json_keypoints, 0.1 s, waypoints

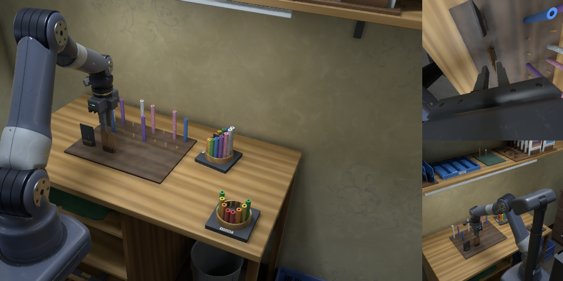R 538 108 120, 0 0 -100, 100 -2 0, 20. Base. Camera -399 -630 831, 78 29 -55, 38 -93 5
{"arm": {"points": [537.4, 107.7, 239.6, 518.0, 108.3, 119.5, 557.8, 107.6, 119.7]}, "base": [0.0, 0.0, 0.000]}

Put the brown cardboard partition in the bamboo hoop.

{"arm": {"points": [538.0, 107.9, 236.7, 517.9, 108.1, 116.8, 557.7, 107.6, 116.7]}, "base": [0.2, 0.6, -0.001]}
